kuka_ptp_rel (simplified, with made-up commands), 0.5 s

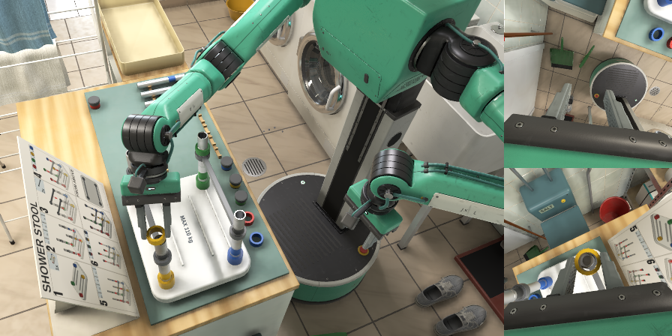R joints 66 -11 -38 49 -135 81 155, 772 144 1110, 22 46 -86, 89 -45 -1, 36. L joints 85 81 -90 132 87 -87 49, 404 368 1102, 0 0 -100, -5 -100 1, 50. Torso joints 779. Base. Camera 921 592 1906, -41 -48 -78, -82 56 8

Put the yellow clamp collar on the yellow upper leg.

R: PTP_REL {A1 0.33, A2 -0.27, A3 0.04, A4 -1.90, A5 2.55, A6 -0.15, A7 -6.24}
R: GRIP(26.5)
